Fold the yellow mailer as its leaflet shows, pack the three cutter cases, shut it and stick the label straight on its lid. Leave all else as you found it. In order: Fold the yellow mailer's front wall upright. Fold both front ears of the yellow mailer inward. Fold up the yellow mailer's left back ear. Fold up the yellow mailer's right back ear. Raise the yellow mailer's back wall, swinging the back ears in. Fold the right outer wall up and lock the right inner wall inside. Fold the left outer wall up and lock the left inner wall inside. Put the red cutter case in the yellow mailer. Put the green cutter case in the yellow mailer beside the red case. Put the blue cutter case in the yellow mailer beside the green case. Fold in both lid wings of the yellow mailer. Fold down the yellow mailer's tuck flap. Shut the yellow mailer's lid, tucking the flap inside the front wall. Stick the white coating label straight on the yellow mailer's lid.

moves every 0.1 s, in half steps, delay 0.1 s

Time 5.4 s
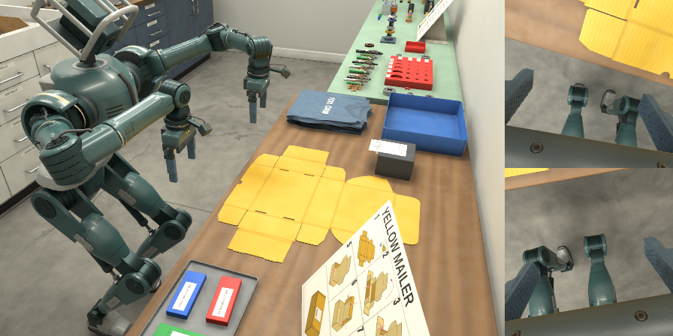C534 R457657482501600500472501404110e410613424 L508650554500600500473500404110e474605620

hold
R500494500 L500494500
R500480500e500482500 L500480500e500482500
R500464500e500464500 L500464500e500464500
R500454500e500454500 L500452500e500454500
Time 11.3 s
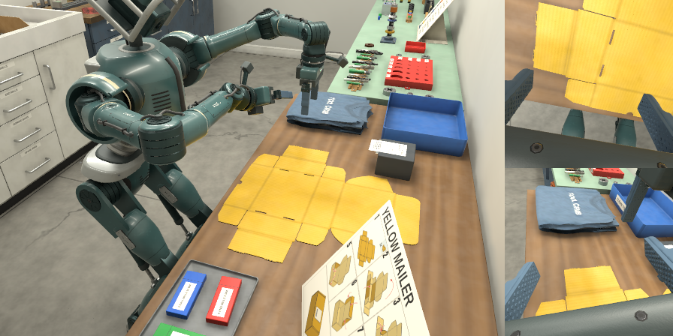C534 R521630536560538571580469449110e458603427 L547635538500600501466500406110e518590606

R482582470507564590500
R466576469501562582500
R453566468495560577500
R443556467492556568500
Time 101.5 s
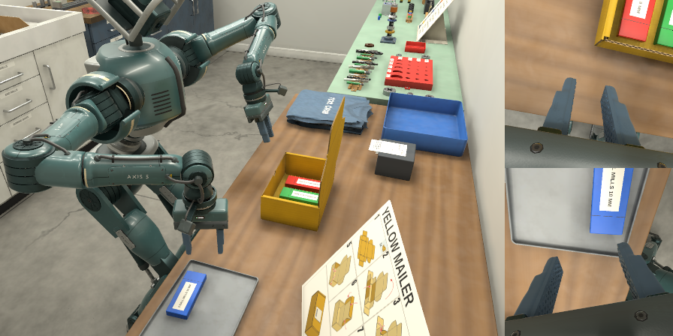C534 R475668411501600501400501502059e402605406 L517662535530595488466499406028e515587611

R455550440499542501500
R480524471500520500500
R497504494
hold
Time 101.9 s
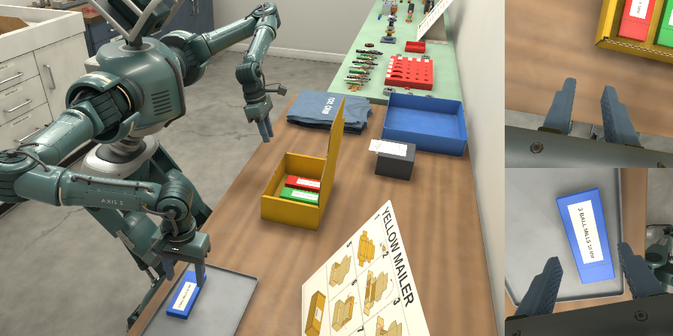C534 R467676401500600501404500526059e393611407 L517662535530595488466499406028e515586611

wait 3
R501500501
hold
R501500501
hold
hold
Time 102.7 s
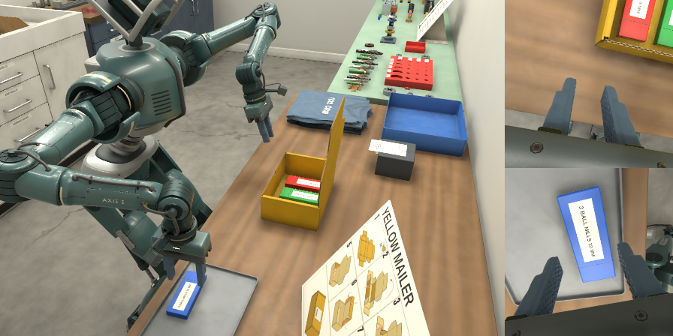C534 R467676401500600500403500526059e393611407 L517662535530595488466499406028e515586611

R500524500
R500548497
R500552497
R500542500500500500486
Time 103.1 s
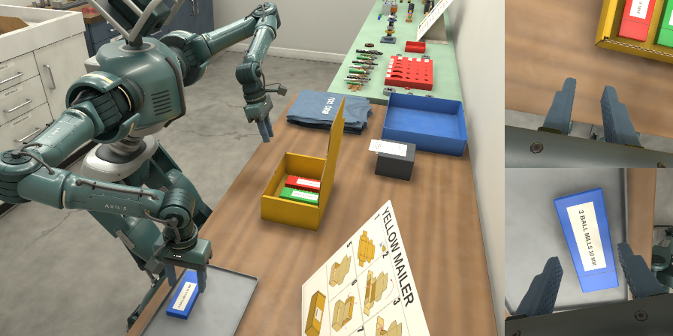C534 R467683401500600501403500526059e394611407 L517662535530595489466499406028e515586611

R497524500
R494510500
hold
hold
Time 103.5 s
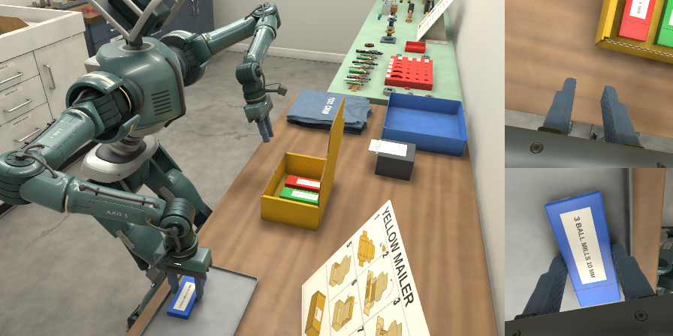C534 R467687401500600500403500526048e395612407 L517662535530595488466499406028e515586611

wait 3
R503466506500496500500
R511430515500492500500
R533416538500482500500
R552426558499474501500
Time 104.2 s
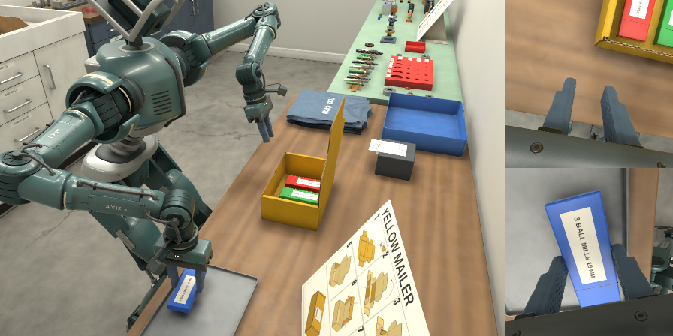C534 R469678404500600500402500522048e395610407 L517662535530595489466499406028e515586611

R566442573499470501500
R572456582500470500500e579462502
R572468587501468499500e587458509
R572474587501464499500
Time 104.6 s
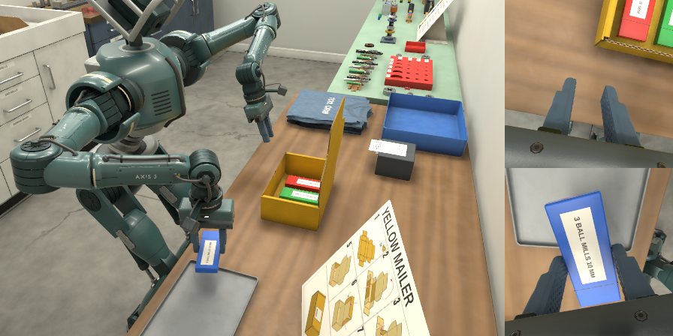C534 R481667418499600500400499502048e408604406 L517662535530595489466499406028e515587611

R572480587500458500500
R572484587500452500500
R573486589500448500500
R575488587501446499500e594482542
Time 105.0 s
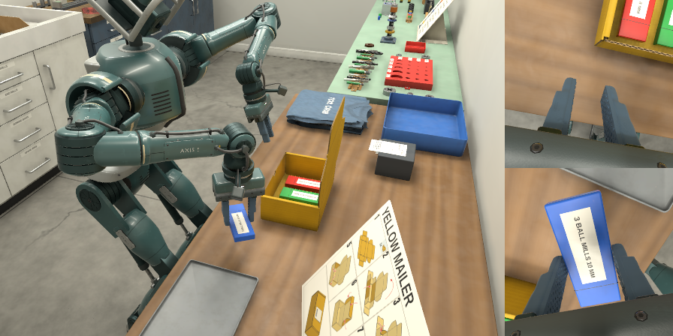C534 R497662437499600500404499471048e428598411 L517662535530595489466499406028e515586611

R575492587501444499500e591486548
R575496587501444499500e589494554
R575502587499442499500
R575506590499438499500
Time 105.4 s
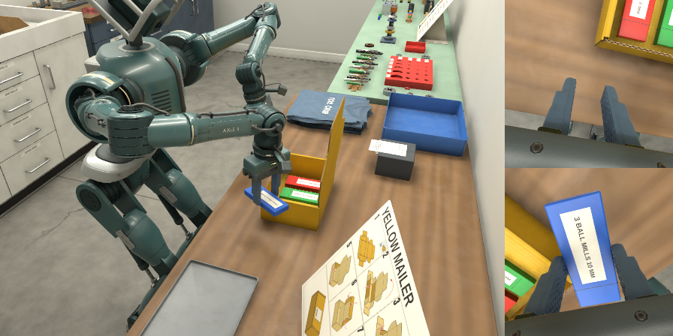C534 R514661456499600500425500434048e449595421 L517662535530595489466499406028e515586611

R575510590501436499500
R569512582501440499500e570516575
R542508549500464500500
R514500518499488499500
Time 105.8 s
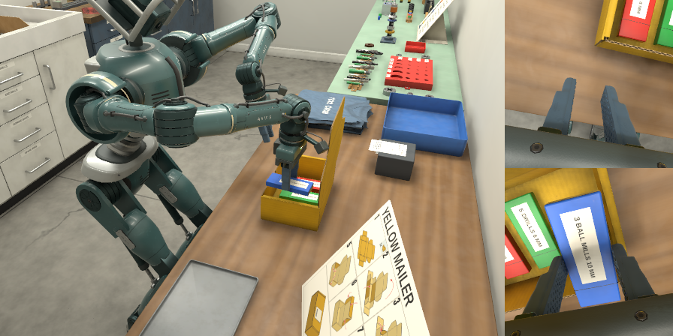C534 R530663476499600500463500407048e466599437 L517662535530595489466499406028e515587611

R500498497
hold
hold
hold
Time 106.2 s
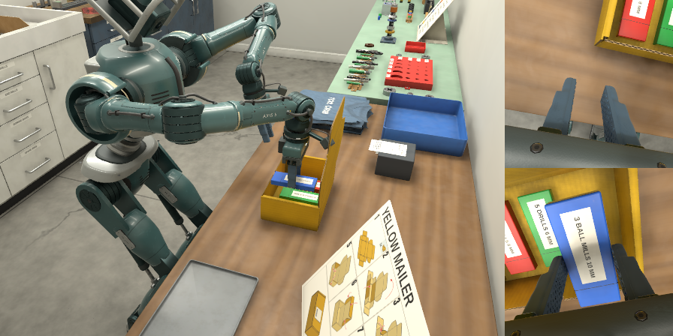C534 R532663478500600499468499405048e468599439 L517662535530595489466499406028e515587611

hold
R500500497
hold
R499500499
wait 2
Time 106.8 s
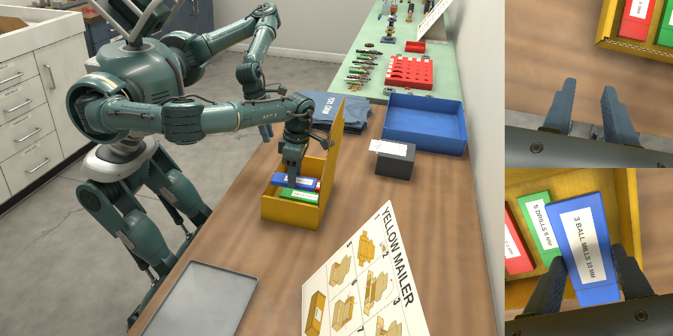C534 R532664477500600499468499405048e468599439 L517662535530595488466499406028e515587611

R507536495
R512572492
R510584492
R503574497e507532504
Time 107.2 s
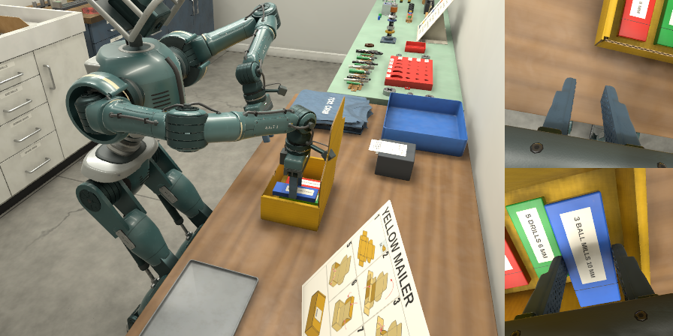C534 R533674476499600499468499405048e469603439 L517662535530595489466499406028e515587611

R500560500
R499546501
R500534500
R500524500
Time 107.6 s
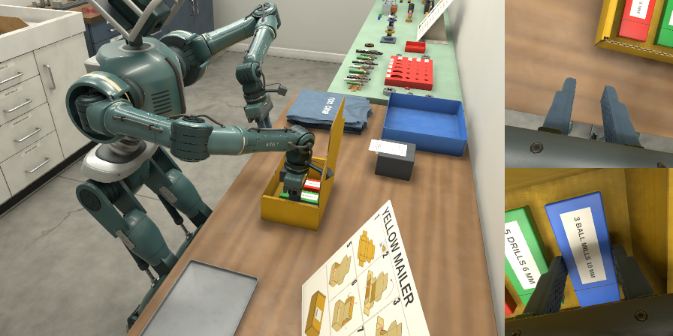C534 R533686476500600499468499405048e471610440 L517662535530595489466499406028e515586611

R500514500
hold
hold
R499512499501500501510 L525488499496524499517
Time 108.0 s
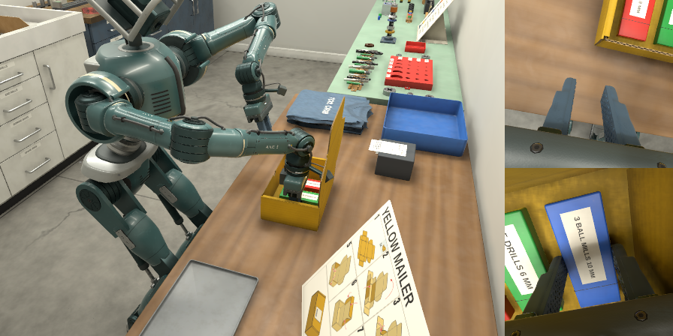C534 R533687476500600499468499405048e471611440 L517662535530595488466499406028e515586611

R497504500501500501508 L547474499493548496500
R494462503 L555468502491556495500
R492406503e487446488 L554466500491558495500
R487386502e482436487 L552468502491558495500
